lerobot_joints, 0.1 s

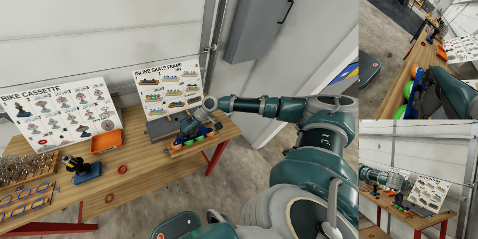R joints 87 73 -105 110 115 -51 -62, 427 -208 49, 0 -1 -100, 10 100 -1, 6, tips 17 32 106, 18 62 108, 6 43 65, -9 40 58, -21 40 52. Torso joints 705. Base. Head -23 48. Camera 126 -36 574, 62 -26 -74, -39 -92 0
{"j1.pos": 86.6, "j2.pos": 72.9, "j3.pos": -105.2, "j4.pos": 110.4, "j5.pos": 115.4, "j6.pos": -50.6, "j7.pos": -62.0, "grip.pos": 6, "thumb_x.pos": 17.0, "thumb_y.pos": 31.7, "thumb_z.pos": 106.0, "index_x.pos": 18.1, "index_y.pos": 61.6, "index_z.pos": 107.6, "middle_x.pos": 6.1, "middle_y.pos": 43.3, "middle_z.pos": 64.9, "ring_x.pos": -9.4, "ring_y.pos": 40.2, "ring_z.pos": 57.8, "little_x.pos": -21.0, "little_y.pos": 39.8, "little_z.pos": 52.3, "t1.pos": 704.7, "forward.pos": 0.0, "left.pos": 0.0, "turn_left.pos": 0.0, "pan.pos": -22.7, "tilt.pos": 47.8}

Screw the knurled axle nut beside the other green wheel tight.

{"j1.pos": 87.1, "j2.pos": 77.6, "j3.pos": -107.2, "j4.pos": 118.2, "j5.pos": 98.9, "j6.pos": -39.6, "j7.pos": -32.5, "grip.pos": 0, "thumb_x.pos": 18.3, "thumb_y.pos": 39.7, "thumb_z.pos": 101.9, "index_x.pos": 20.0, "index_y.pos": 51.3, "index_z.pos": 102.1, "middle_x.pos": 6.0, "middle_y.pos": 43.3, "middle_z.pos": 63.9, "ring_x.pos": -9.4, "ring_y.pos": 40.7, "ring_z.pos": 57.3, "little_x.pos": -20.6, "little_y.pos": 40.2, "little_z.pos": 51.9, "t1.pos": 704.9, "forward.pos": 0.0, "left.pos": 0.0, "turn_left.pos": 0.0, "pan.pos": -22.5, "tilt.pos": 47.8}
